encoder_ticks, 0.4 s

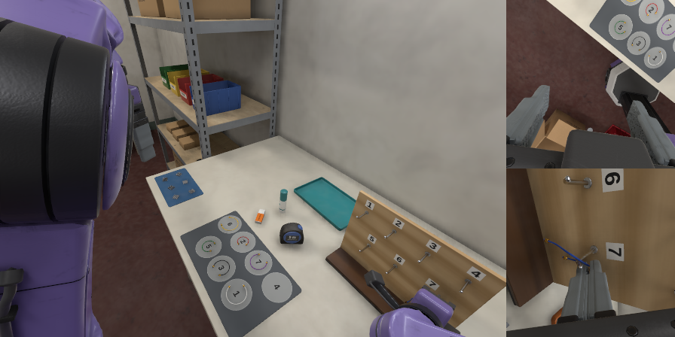R joints 100 38 68 129 -13 129 -22, 505 -163 908, 77 -39 -50, 48 -15 86, 2. L joints 165 -15 -57 95 56 -109 -21, 356 467 1172, 0 0 -100, 0 -100 0, 94. Torso joints 668. Base. Camera 127 44 1402, 71 41 -57, 50 -87 0
3183,2478,2822,3513,1901,3515,1793,2,3925,1876,1398,3127,2682,810,1807,94,668,0,0,2048

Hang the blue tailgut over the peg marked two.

3210,2452,2835,3554,1914,3594,1773,0,3925,1877,1398,3126,2682,810,1808,94,668,0,0,2048
